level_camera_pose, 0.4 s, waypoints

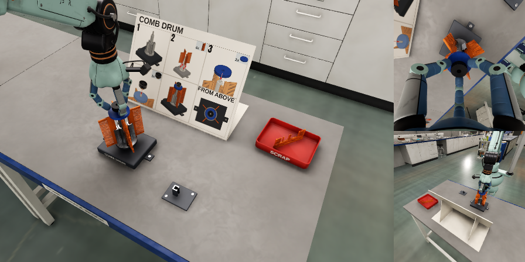R -208 525 581, 0 100 0, -47 0 -88, 37, tips 0 -26 146, 23 13 146, -23 13 146. Base. Camera 704, 1 73 68, 100 -1 0
R448631395500600500453500412037t500500500i500500500m500500500 B500500500

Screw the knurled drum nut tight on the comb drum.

R448631395500600500449500414028t500504500i496498500m504498500
